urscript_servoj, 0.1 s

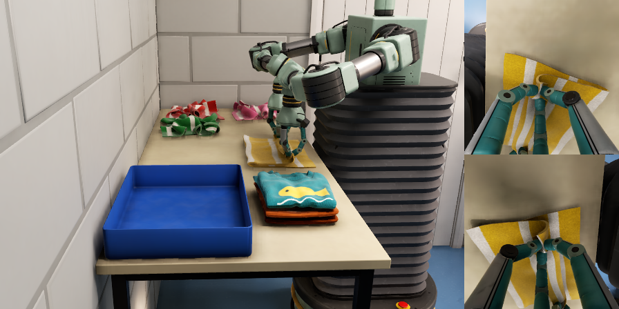R joints 76 21 -93 124 -142 111 111, 348 -40 44, 0 0 -100, -74 68 0, 5, tips 0 -8 146, 9 6 145, -11 7 146. L joints 76 44 -93 134 -141 106 104, 345 172 43, 0 0 -100, 68 74 0, 5, tips 0 5 146, 10 -9 146, -10 -9 145. Torso joints 329. Base. Camera 600 1597 506, -5 -95 -31, -100 5 1
servoj([1.3251, 0.3619, -1.6249, 2.1721, -2.4748, 1.9336, 1.9292]) # right
rq_move(245) # right
set_thumb([0.000, -0.008, 0.146]) # right
set_index([0.009, 0.006, 0.145]) # right
set_middle([-0.011, 0.007, 0.146]) # right
servoj([1.3213, 0.7684, -1.6299, 2.3389, -2.4556, 1.8566, 1.8198]) # left
rq_move(247) # left
set_thumb([0.000, 0.005, 0.146]) # left
set_index([0.010, -0.009, 0.146]) # left
set_middle([-0.010, -0.009, 0.145]) # left
set_torso([0.329])
set_base([0.000, 0.000, 0.0000])

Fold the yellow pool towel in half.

servoj([1.3439, 0.3539, -1.6240, 2.1943, -2.4877, 1.9511, 1.9492]) # right
rq_move(183) # right
set_thumb([0.000, 0.024, 0.122]) # right
set_index([-0.026, -0.016, 0.110]) # right
set_middle([0.027, -0.016, 0.109]) # right
servoj([1.3408, 0.7786, -1.6321, 2.3718, -2.4774, 1.8740, 1.8334]) # left
rq_move(180) # left
set_thumb([0.000, -0.027, 0.120]) # left
set_index([-0.027, 0.016, 0.110]) # left
set_middle([0.023, 0.014, 0.113]) # left
